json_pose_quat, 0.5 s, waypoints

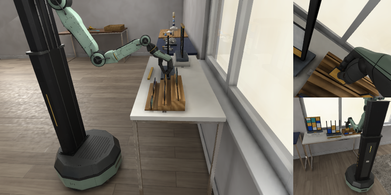R 696 157 935, 5 1 -100, 100 7 5, 1, tips 20 45 148, 28 65 150, 5 65 149, -16 65 145. Base. Camera 876 -1089 1381, -23 86 -46, 97 23 -5
{"arm": {"position": [0.696, 0.157, 0.935], "rotation": [0.015, 0.681, 0.732, 0.018], "gripper": 0.001, "thumb": [0.020, 0.045, 0.148], "index": [0.028, 0.065, 0.150], "middle": [0.005, 0.065, 0.149], "ring": [-0.016, 0.065, 0.145]}, "base": [0.000, 0.000, 0.000]}

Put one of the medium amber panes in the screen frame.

{"arm": {"position": [0.714, 0.204, 1.037], "rotation": [0.080, 0.671, 0.724, 0.139], "gripper": 0.000, "thumb": [0.021, 0.062, 0.142], "index": [0.026, 0.056, 0.146], "middle": [0.005, 0.062, 0.148], "ring": [-0.016, 0.063, 0.145]}}
